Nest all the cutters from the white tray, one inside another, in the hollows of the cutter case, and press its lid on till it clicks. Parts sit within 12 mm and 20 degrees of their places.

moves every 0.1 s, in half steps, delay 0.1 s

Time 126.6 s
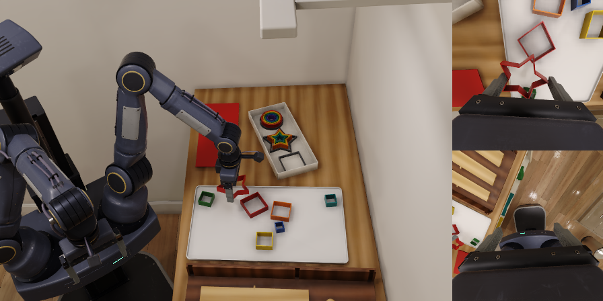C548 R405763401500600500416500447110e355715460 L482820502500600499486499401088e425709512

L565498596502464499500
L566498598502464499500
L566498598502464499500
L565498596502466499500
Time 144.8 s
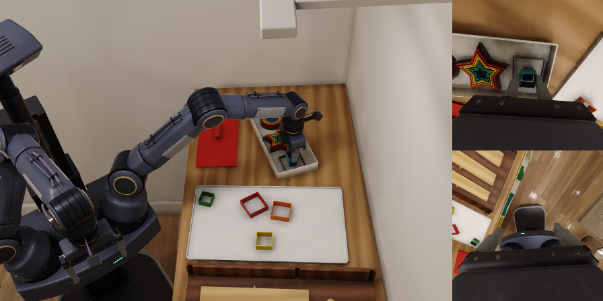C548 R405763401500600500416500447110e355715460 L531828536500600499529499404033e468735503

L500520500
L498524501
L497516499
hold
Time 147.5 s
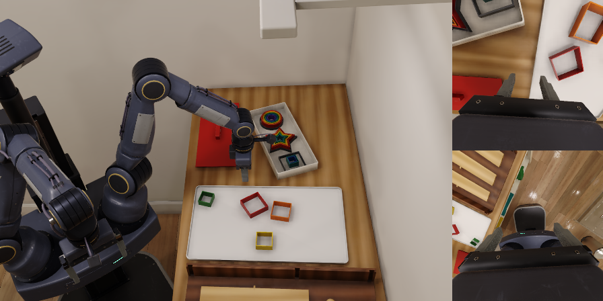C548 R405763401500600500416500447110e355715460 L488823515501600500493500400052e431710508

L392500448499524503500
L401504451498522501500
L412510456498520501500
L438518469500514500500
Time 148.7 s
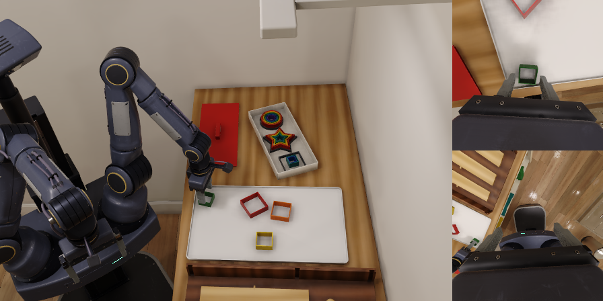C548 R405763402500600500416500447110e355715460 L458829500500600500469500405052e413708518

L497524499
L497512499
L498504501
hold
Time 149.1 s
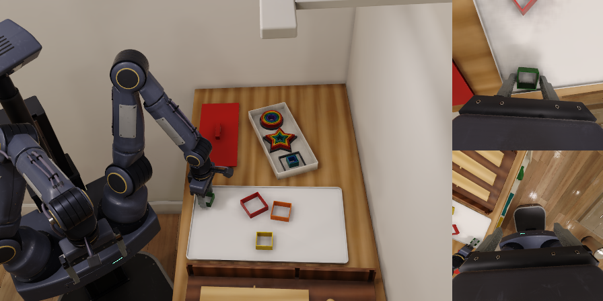C548 R405763401500600500416500447110e355715460 L458834500500600500469500405052e420708515

L498498501499500498485
L497498499
L497498499500500500500
hold
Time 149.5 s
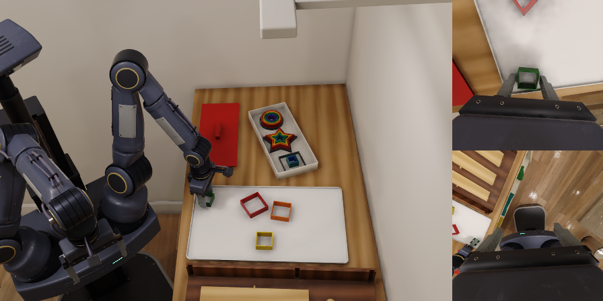C548 R405763401500600500416500447110e355715460 L458834500500600500469500405052e419708515

hold
hold
hold
L497498499500500500494
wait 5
L499500498
hold
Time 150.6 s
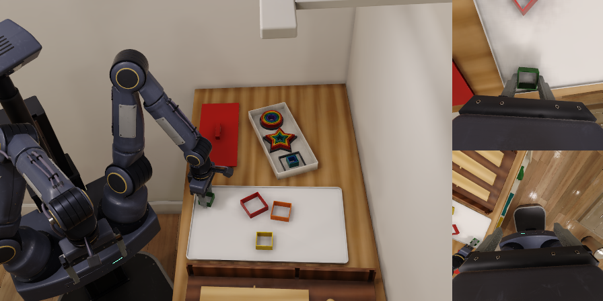C548 R405763401500600500416500447110e355715460 L458834500500600500469500405041e420708515

hold
hold
L497470499
L502442503500498500500
L526432516500492500500
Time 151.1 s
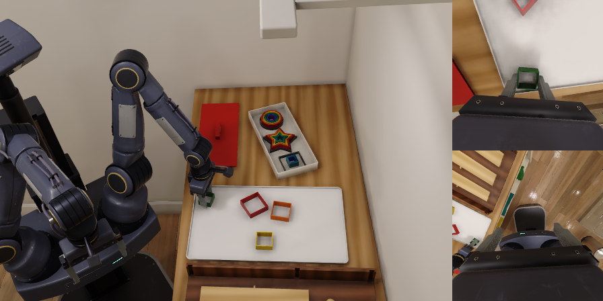C548 R406763401500600500416500447110e355715460 L458832500500600500469500405041e417708516

L553442529500486500500
L580466540500480500500
L596486549500476500500
L604498553500476500500
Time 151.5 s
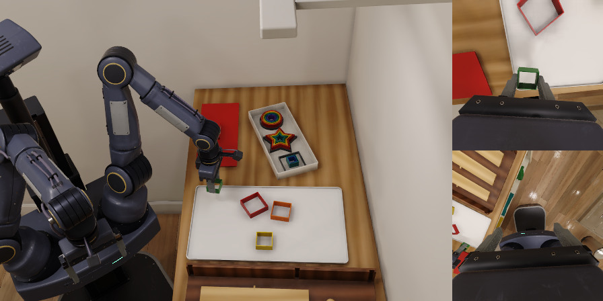C548 R405763401500600500416500447110e355715460 L468821505500600499477500403041e412708519

L602500554502476499500
L604500553502476499500
L602498554502474499500
L605498555501474497500
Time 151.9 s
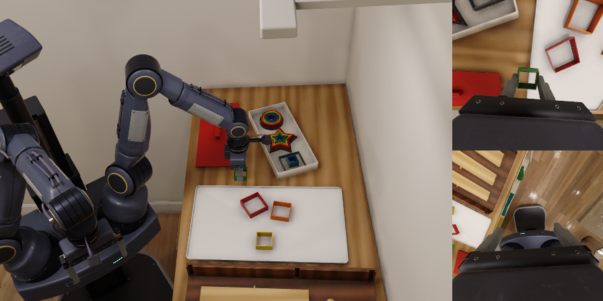C548 R405763401500600500416500447110e355715460 L493821517499600500497500400041e437712506

L601498553501476497500
L601498553500476500500
L601500553500476500500
L597504550501476497500
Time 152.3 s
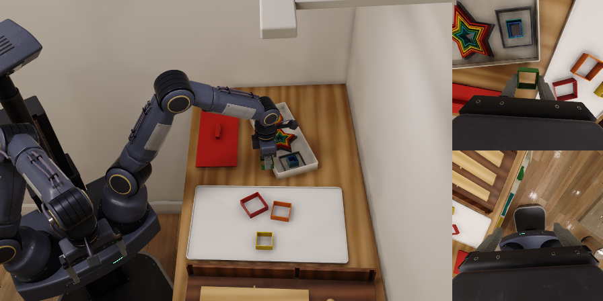C548 R405763401500600500416500447110e355715460 L511821526499600500513500401041e451719501

L584508545501480497500
L561514533501486497500
L534518518500492500500
L513512508
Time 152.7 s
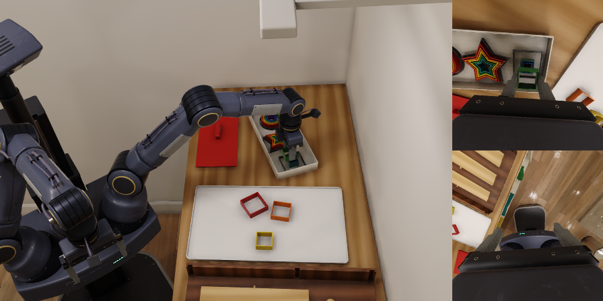C548 R406763401500600500416500447110e355715460 L530823536500600500527500404041e468734502

hold
L498498501501500497500
L497496499
hold
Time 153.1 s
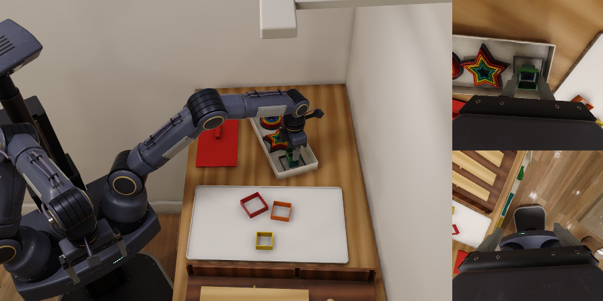C548 R405763401500600500416500447110e355715460 L531825536500600500528500404041e468734502

hold
hold
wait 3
L496504501
L493512500
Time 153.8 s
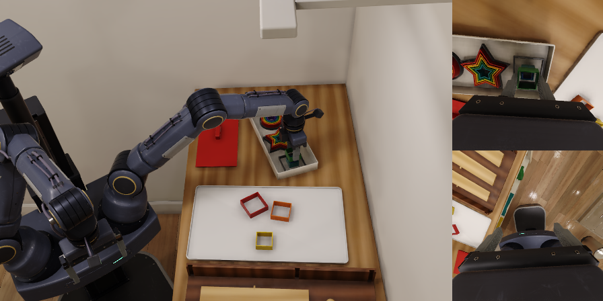C548 R405763401500600500416500447110e355715460 L531825536500600500528500404041e468734502

L493518500
L496518501
L498518501
L498518501
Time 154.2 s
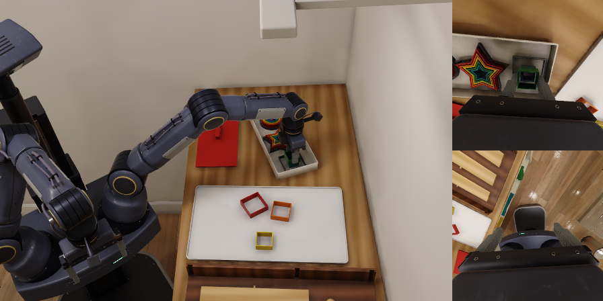C548 R405763401500600500416500447110e355715460 L531829536500600500528500404041e469735502

L498520501
L497522499
L497516499
hold
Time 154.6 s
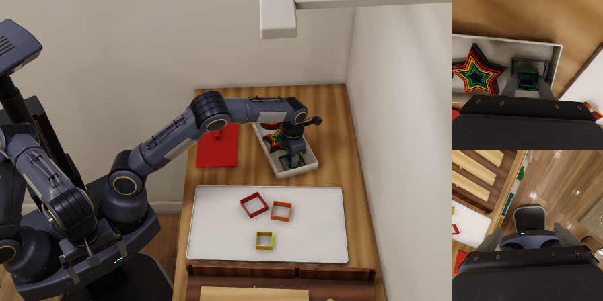C548 R405763401500600500416500447110e355715460 L531833536500600500528500404041e471737502

hold
hold
L497498499500500500510
L497498499500500500508
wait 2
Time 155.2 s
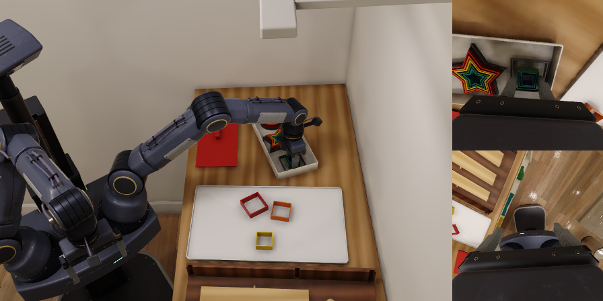C548 R405763401500600500416500447110e355715460 L531833536500600500528500404042e471737502

hold
hold
hold
hold
L498478501
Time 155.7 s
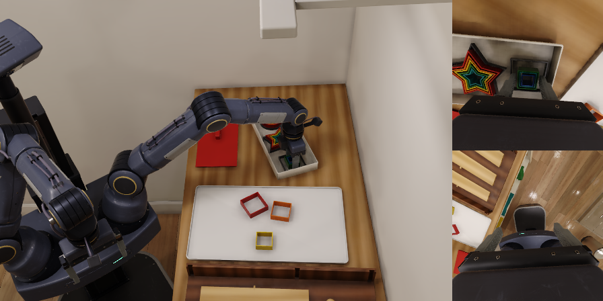C548 R405763401500600500416500447110e355715460 L531833536500600500528500404049e471737502

L495458496500502500511
L487446470500504500500
L475450438500508500500
L467466409500512500500
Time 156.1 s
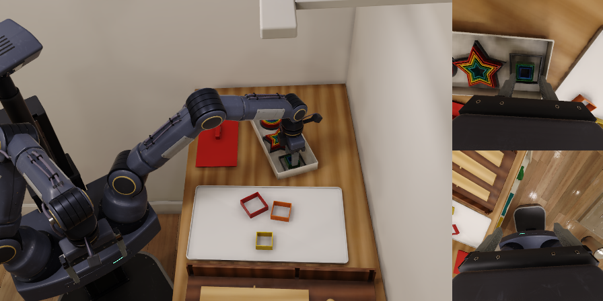C548 R405763401500600500416500447110e355715460 L529825530500600500525500403060e465731500

L461486396500514500500
L458498388500516500500
L459498390500514500500
L459498390498514501500
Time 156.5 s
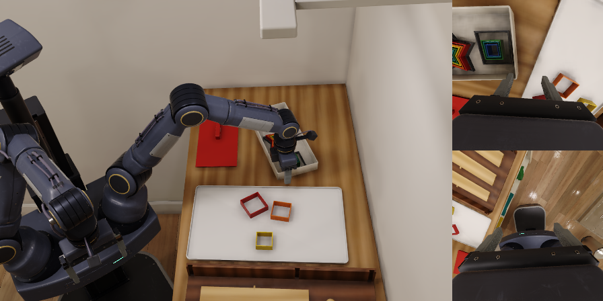C548 R405763401500600500416500447110e355715460 L522823511500600500516500401060e458724495

L458498388498514501500
L459498390500516500500
L459498385500516500500
L459498385500516500500
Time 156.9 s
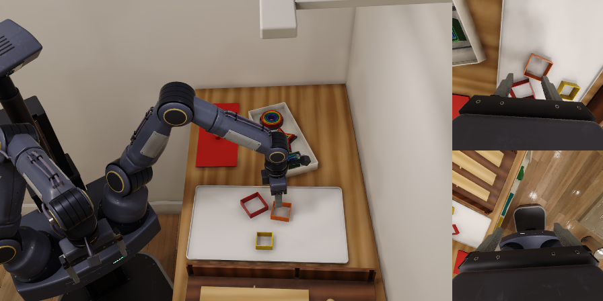C548 R405763401500600500416500447110e355715460 L514823488500600500506500400060e451718491

L458498388500514500500
L461502396500514500500
L464510404498512501500
L475518435498508501500
